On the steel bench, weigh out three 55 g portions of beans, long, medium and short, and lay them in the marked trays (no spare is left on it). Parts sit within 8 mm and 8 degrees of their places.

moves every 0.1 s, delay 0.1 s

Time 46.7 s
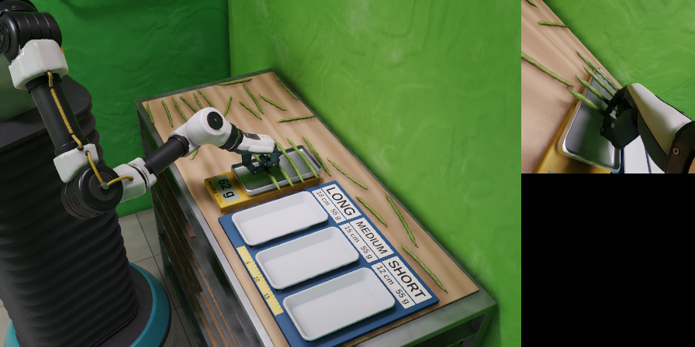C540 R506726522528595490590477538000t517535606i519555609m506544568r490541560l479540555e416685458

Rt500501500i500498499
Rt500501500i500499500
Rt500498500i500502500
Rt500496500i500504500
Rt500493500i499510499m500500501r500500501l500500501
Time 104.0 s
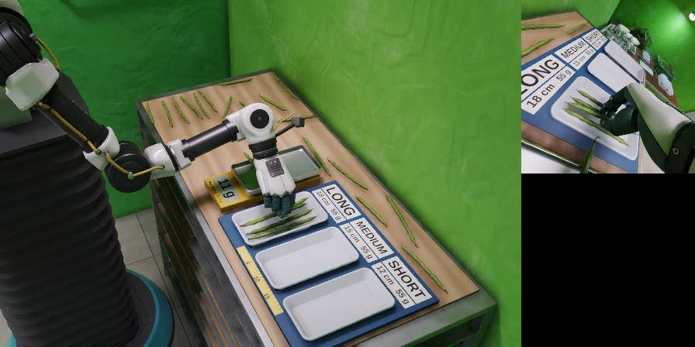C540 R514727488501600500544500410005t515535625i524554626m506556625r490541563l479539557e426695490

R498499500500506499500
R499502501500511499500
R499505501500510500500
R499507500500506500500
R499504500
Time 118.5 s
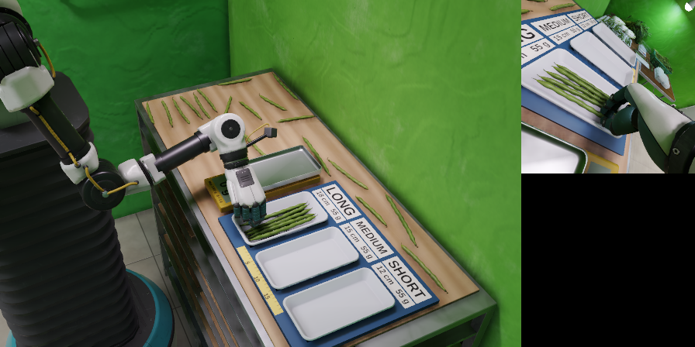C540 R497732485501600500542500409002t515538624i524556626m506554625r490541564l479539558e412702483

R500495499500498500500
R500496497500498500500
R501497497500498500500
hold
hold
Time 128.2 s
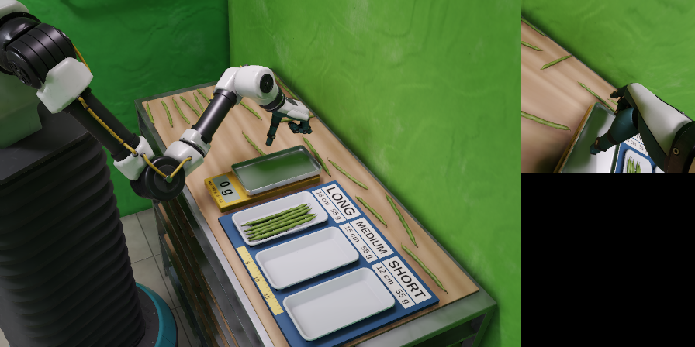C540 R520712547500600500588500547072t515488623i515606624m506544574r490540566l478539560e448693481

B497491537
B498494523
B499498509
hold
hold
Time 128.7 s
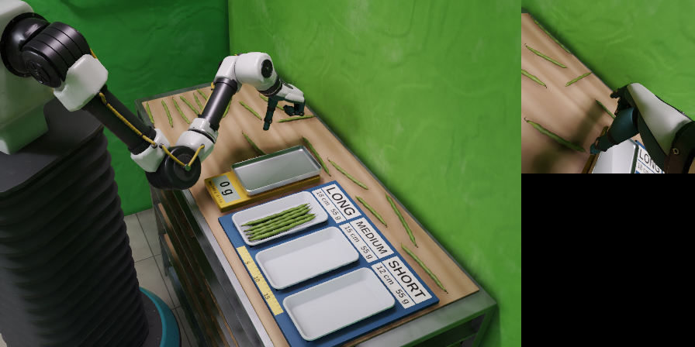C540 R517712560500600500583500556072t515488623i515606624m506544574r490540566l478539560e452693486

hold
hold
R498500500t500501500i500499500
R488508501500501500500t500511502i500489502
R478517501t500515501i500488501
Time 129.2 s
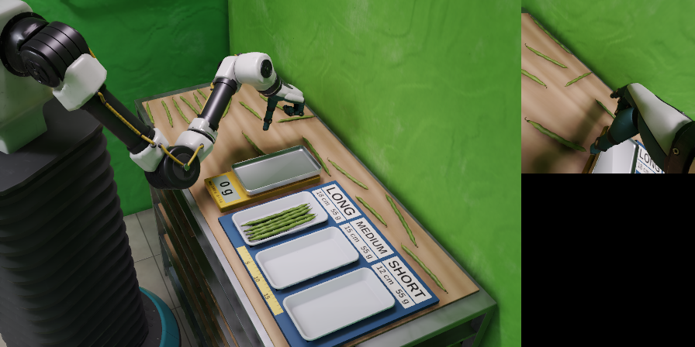C540 R517712559500600500583500556071t515488623i515605624m506544574r490540566l478539560e452693486

R473522501500501500500t500514499i500485496
R472523502500502500500t500510493i500488490
R472524502t500511486i501487483
R474524501500502500500t500510484i501489487
R480523501t501511489i501490493
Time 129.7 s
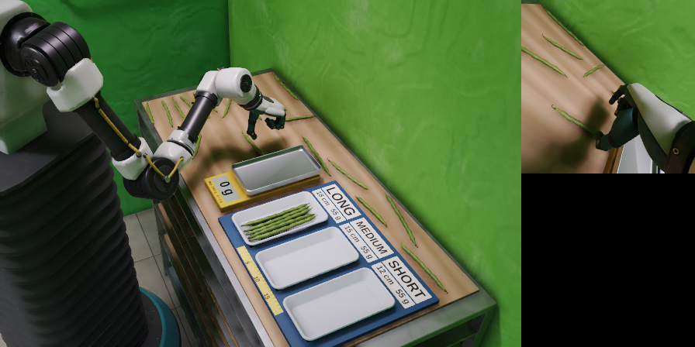C540 R503726560500600500585500553035t516512615i516579611m506544574r490540566l478539560e434702486

R487521501t501512495i501490499
R493513501t501510498
Rt501509499i501495500
Rt500500499i500499499
Rt499495500i500499499m500500498r500500498l500500498
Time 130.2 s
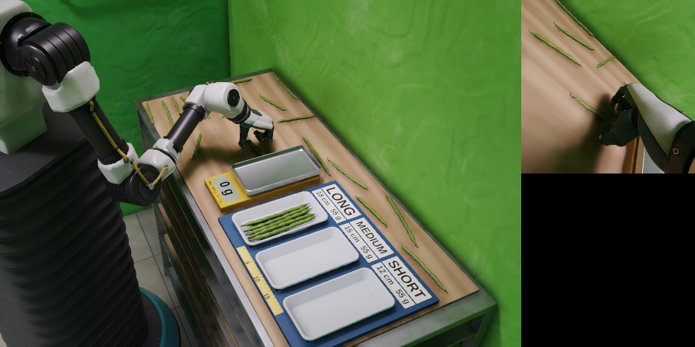C540 R498733560500600500585500552014t517527606i517567608m506544574r490540566l478539560e429704486

Rt500499500i500497500m500500501r500499500l501500500
R499498500t500503500m500500501r500500501
Rt501504500r500500501l500500501
hold
Ri500498499m500500499r500500498l500500499
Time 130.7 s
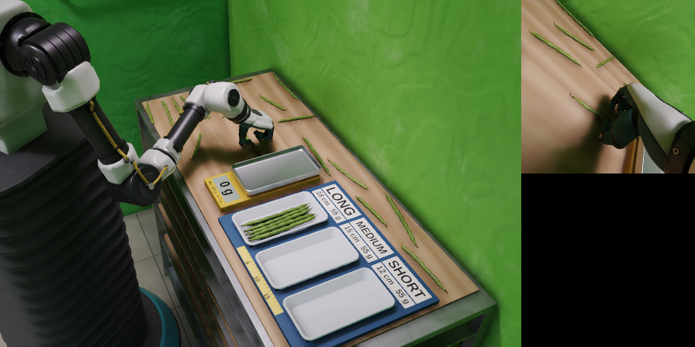C540 R498733560500600500585500552013t517527606i517565608m506544574r490540566l478539560e429704486

Ri500499500m500499500r500500499l501500500
Ri500499499m500500499r500500499l501500499
Ri500499500m500500501r500500501l500500501
Rt500502500i500501500
R500501501
R500508501500499499500
R500512501
R499512501
R499508501
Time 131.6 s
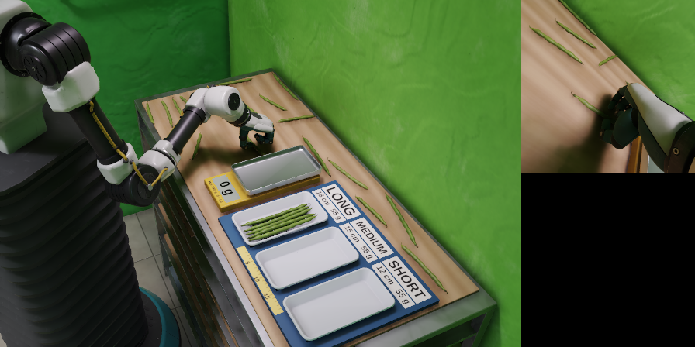C540 R498737560500600500585500553010t517529606i518565608m506543574r490540566l478539560e428704486

R499504500
hold
hold
hold
Rt500505500i500495500
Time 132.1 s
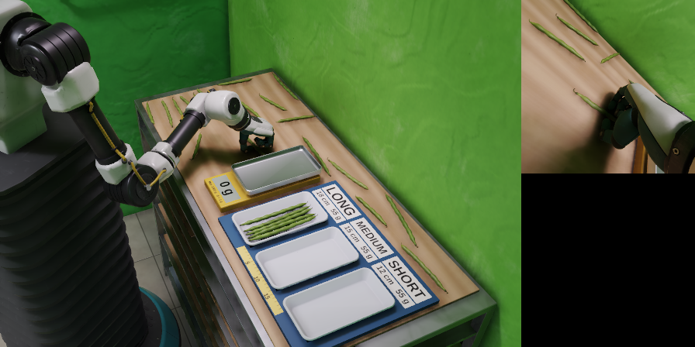C540 R498739561500600500585500553010t517529606i518565607m506543574r490540566l478539560e428704486

hold
hold
Ri500495500
Rt500501500
Rt500497500i501495500
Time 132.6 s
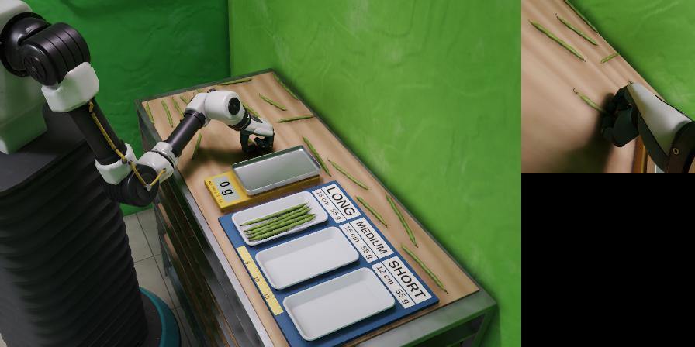C540 R498739560500600500585500553003t517534606i518560608m506543574r490540566l478539560e428704486

Ri501495500
Ri501495500
Ri500495500
Rt500503499i500499499m500500499l500500499
Rt500505498i500499498m500500497r500500497l501500497
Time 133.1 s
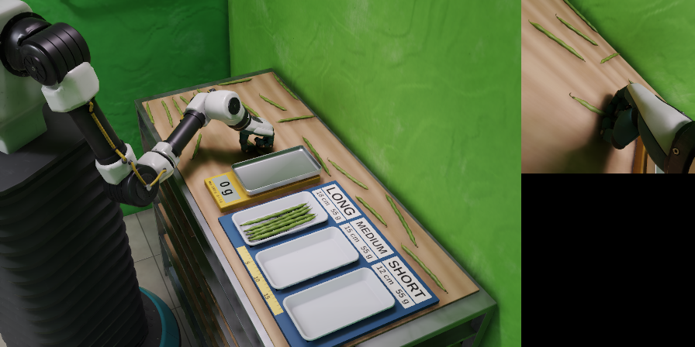C540 R499739561500600500585499553003t517531606i519553608m506543574r490540566l478539560e428704486

hold
R500495500t500503499i500497499m500500497r500500497l501500497
R500488500t500501500m500500497r500500497l500500498
R499482501m500500497r500500497l500500498
R499479501m500500497r500501498l500501498
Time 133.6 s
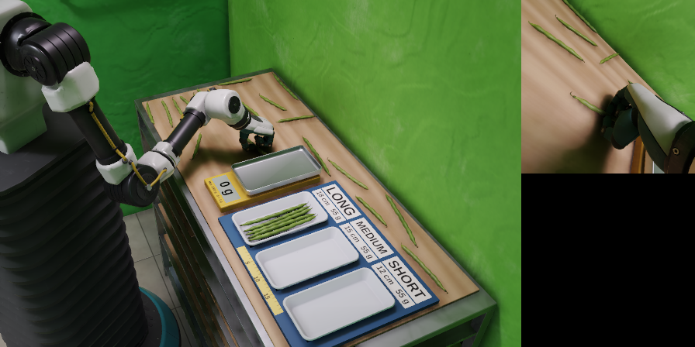C540 R499737560500600500585500553000t517534606i519554608m506543570r490540562l479539556e428704486

R499483501
R499491500
R499497500m500501499r500501499l500500499
hold
hold
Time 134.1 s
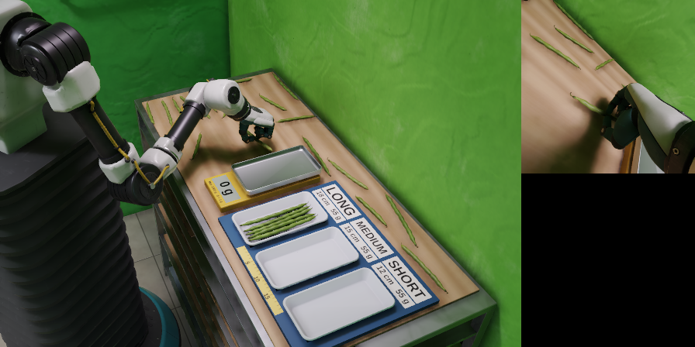C540 R499731560500600500585500553000t517534606i519554608m506544567r490541560l478540554e430704486

hold
hold
R499499501
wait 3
R504486497500501501500
R511475491502502501500
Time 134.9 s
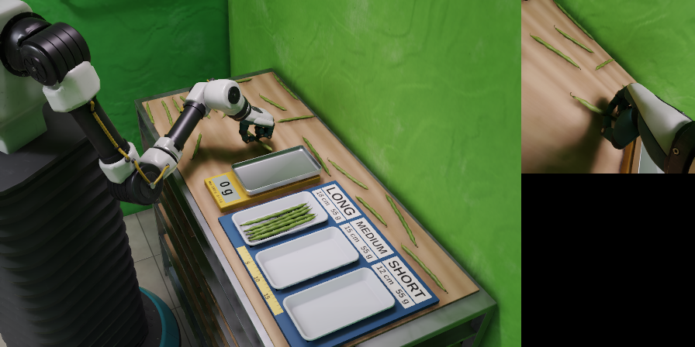C540 R499729560500600500585500553000t517534606i519554608m506544567r490541559l478540554e432703486

R526476480504505502500
R538485470506509504500
R543491467507510504500
R539496470507509503500
R531501476506507502500
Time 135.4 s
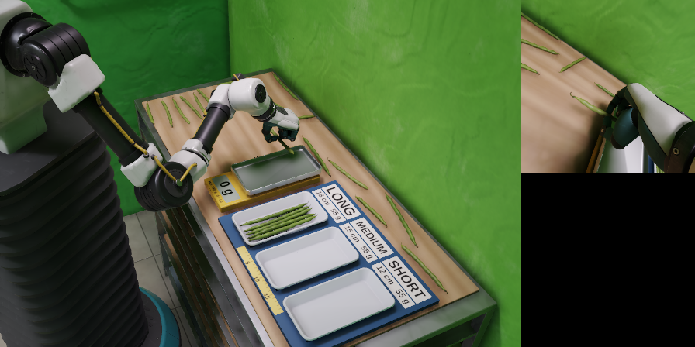C540 R516723548495599510591500541000t517534606i519554608m506544567r490541559l478540554e450691469

R523506482504505501500
R513511490502503501500
R504513497
R499508501
R499502501
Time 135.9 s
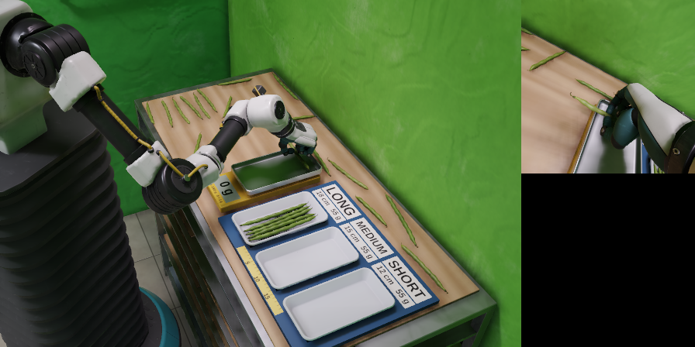C540 R525728541493599515593501535000t517534606i519554608m506544567r490541559l478540554e455684461

hold
hold
hold
Ri500499500
Rt500499500i500501500
Rt500496500i500503500
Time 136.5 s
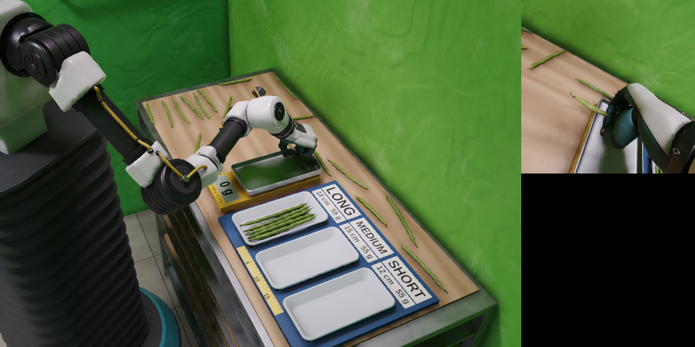C540 R525728541494599515593500535000t517534606i519555609m506544567r490541559l478540554e455684461

Rt500494500i499505499
Rt500493501i499509499m500499503r500500502l500500502
Rt500499500i499507500m500499505r500499505l500500503
Rm500500505l500500503
R500497500m500500504r500499503l500500502
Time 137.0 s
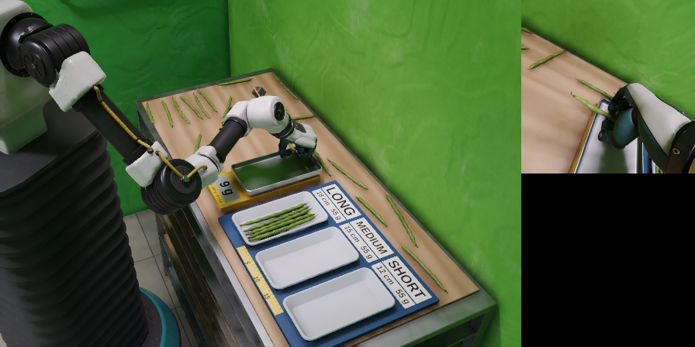C540 R525728541494599515593500535011t517528607i518564608m506543571r490541563l478540556e455684461

R506487498499499499500t500501500r500500502l500500502
R516478496498496498500t500501500m500500502
R533482493495491498500
R547491489493488497500l501499502
R553498488493486496500
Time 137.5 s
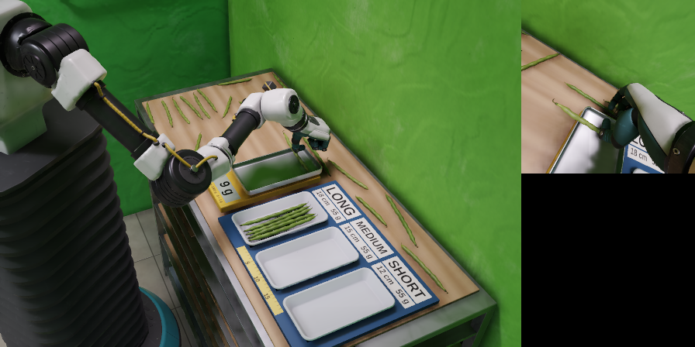C540 R539722538496600508589500546009t517530607i518564608m507544574r490540566l478540559e463678464

R551504488494487496500
R541512490495489496500
R527519493496492497500
R512522497498496498500
R502520499
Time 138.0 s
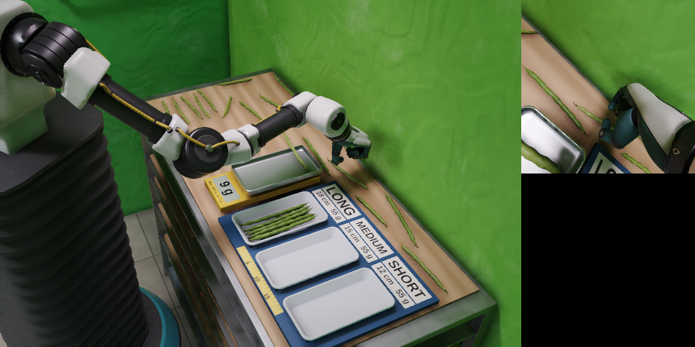C540 R558728533499600500580501561009t517530606i518564608m507544574r490540566l479539560e468676478

R498512499
R498503500
hold
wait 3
R498497500
R498497499
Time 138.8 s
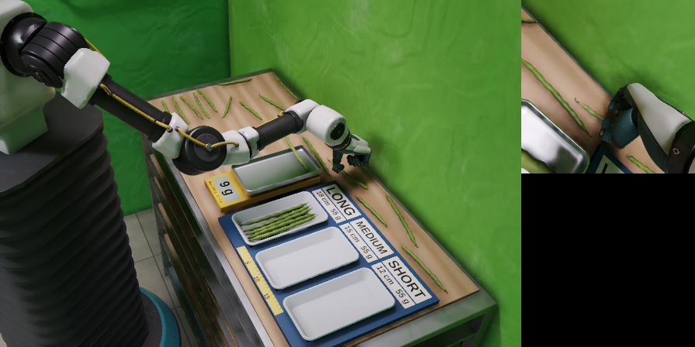C540 R558733533500600500579500561009t517530606i518564608m507544574r490540566l479539560e467678482

hold
hold
hold
R498505499
R498511499500501500500
R498512499
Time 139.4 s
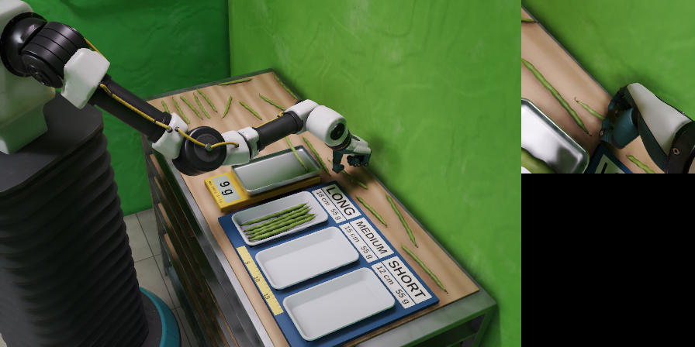C540 R558734533500600500579500561009t517530606i518564608m507544574r490540566l479539560e467678482

R498509499
R498505500
hold
hold
hold
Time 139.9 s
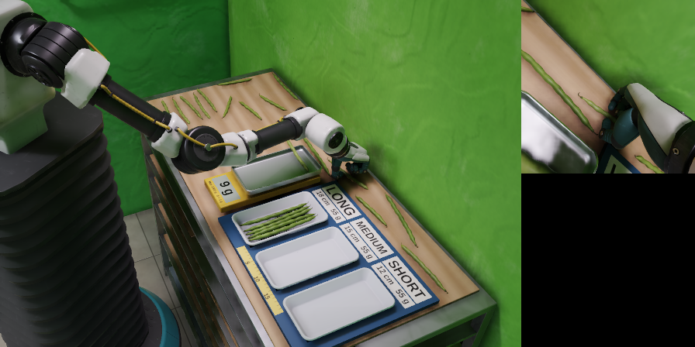C540 R558739532500600500580500560009t517530606i518564608m507544574r490540566l479539560e466679484

Rt500505500i501495500
hold
Ri500495500
Ri500495500
Rt500501500i500495500
Rt500497500i501495500
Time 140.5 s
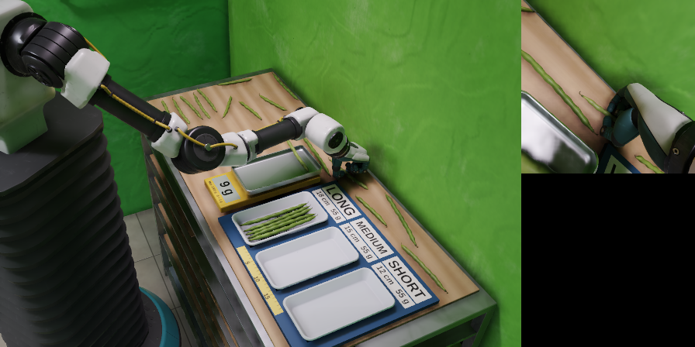C540 R558739532500600500580500560001t517535607i518558608m507544574r490540566l479539560e466679484

Rt500499499i500499499
Rt500502498i500499498m500500498r500500498l500500498
R498495500m500500497r500500497
R498488500t500504499i500498500m500500497l500500497
R499481500i500498500m500500497r500500497
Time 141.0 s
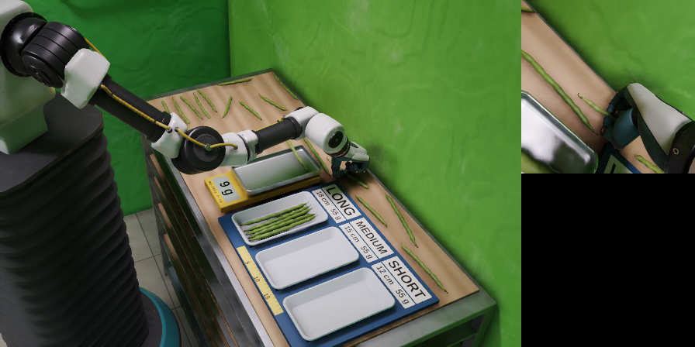C540 R558738532500600500580500560000t517535605i519556607m507544572r491540563l479539558e466679484

R498478500m500500497r500500497l501500498
R498481500i501497498m500500497l500501498
Rm500500497r499501498l500501498
hold
R499498500t501503499i500497499l500501499
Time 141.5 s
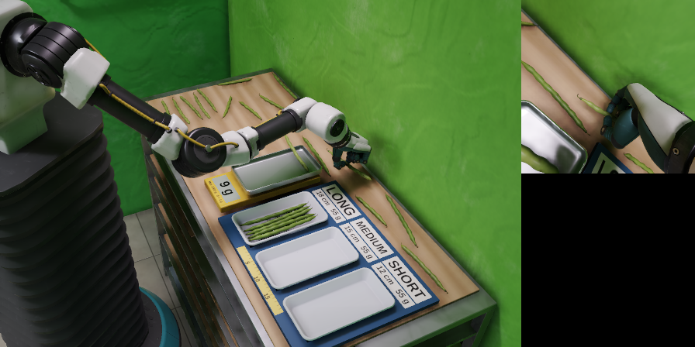C540 R558731532500600500580500560000t517535606i519556607m507544567r490541560l479540555e468677480

hold
R494492499500501499500
R486482497499503497500
R476475494499505495500
R465475492499506494500
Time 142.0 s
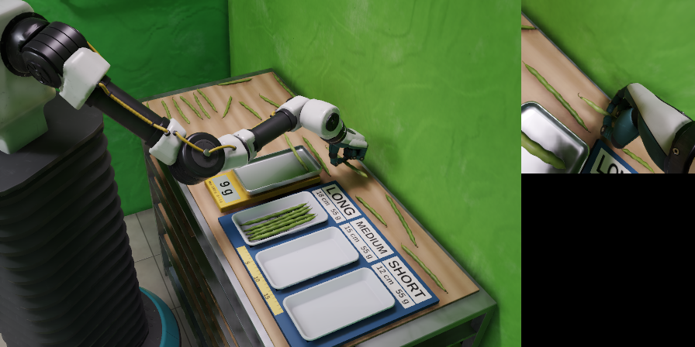C540 R555726532503600499582498558000t518536606i519556608m507544567r490541559l478541554e467677475

R458476491499507492500
R452476491498509491500
R450481492498509491500
R454495494498508492500
R463510495498507494500
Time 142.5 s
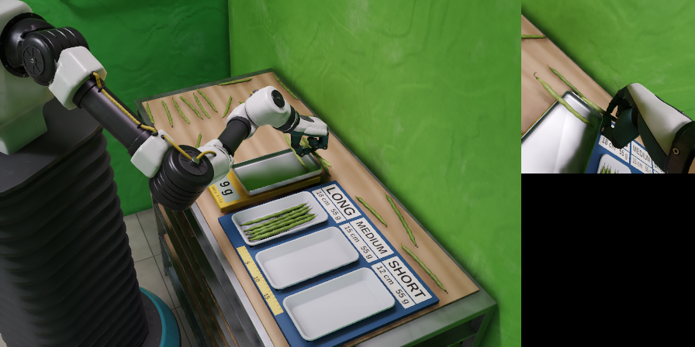C540 R530716526520598494588484544000t518536606i519556608m507544567r490541559l478541554e462667446

R479521497498505497500
R493526500
R499523501
R500516500
R500507501
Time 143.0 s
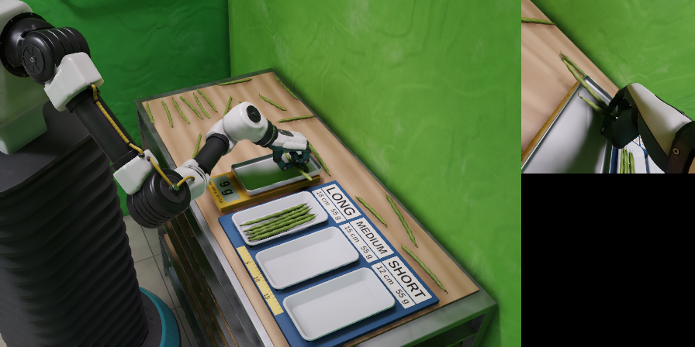C540 R524727525522597492590483541000t518536606i519556608m507544567r490541559l478541554e450682450

R499501501
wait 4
R500499501
hold
R500499501
hold
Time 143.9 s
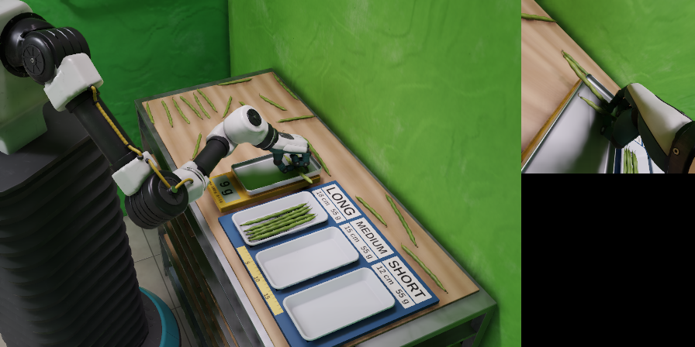C540 R525728525522597492590483541000t518536606i519556608m507544567r490541559l478541554e449683450

hold
R499499501t500502499
Rt500501500i500499500
Rt500499500i500501500
Rt500496502i499504500
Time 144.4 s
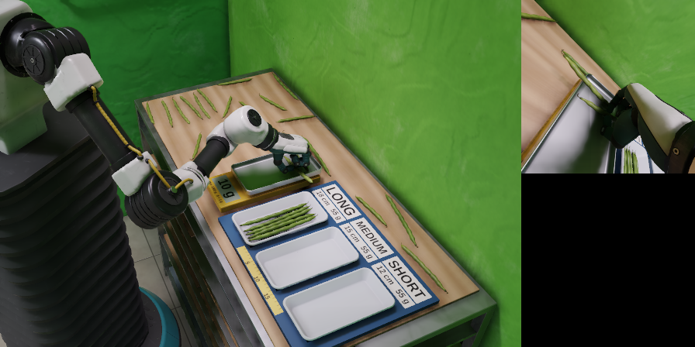C540 R525728525522597492590483541000t517535606i519556608m507544567r490541559l478541554e449683450

Rt500494501i499507499
Rt500494500i499507500m500499503r500500502l500500502
Rt500498499m500500506
hold
R499496501m500501504r500500502l500500502
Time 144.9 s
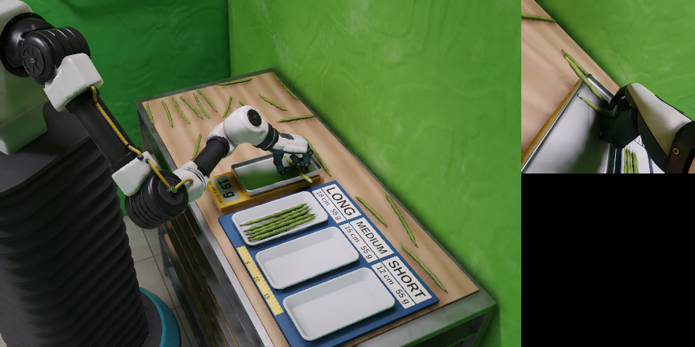C540 R525728525522597492590483541009t517529607i518564608m507543571r490541561l478541556e449683450

R499486501r500500502
R499476501r500500502
R499471501r500500502l500500501
R500471501r500500502
R499482501m499500501l501499501
